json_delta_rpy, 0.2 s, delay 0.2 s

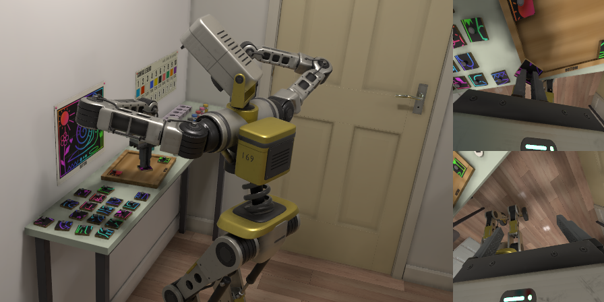R 269 -300 257, 0 0 -100, 0 -100 0, 110. L 363 112 86, 0 0 -100, 2 -100 0, 11. Base. Camera -942 1292 904, 57 -72 -39, -76 -65 9

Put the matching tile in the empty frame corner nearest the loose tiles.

{"left": {"position": {"x": -0.5, "y": -7.8, "z": -7.7}, "rotation": {"roll": 0.0, "pitch": 0.0, "yaw": -12.2}, "grip": 0.00}}
